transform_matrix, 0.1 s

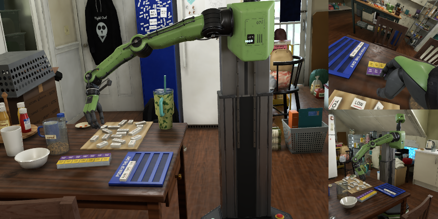R 75 -711 146, -5 24 -97, 94 -31 -12, 33, tips 15 23 124, 24 71 125, 6 71 125, -10 40 66. Base. Camera 1628 -319 653, -96 -5 -28, -3 100 -7
matrix: 0.330 0.943 -0.049 0.075 0.921 -0.309 0.238 -0.711 0.209 -0.124 -0.970 0.146; gripper: 0.033; thumb: 0.015 0.023 0.124; index: 0.024 0.071 0.125; middle: 0.006 0.071 0.125; ring: -0.010 0.040 0.066
base: 0.000 0.000 0.000

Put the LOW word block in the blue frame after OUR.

matrix: 0.263 0.963 -0.056 0.032 0.952 -0.250 0.175 -0.705 0.154 -0.100 -0.983 0.130; ring: -0.010 0.041 0.066
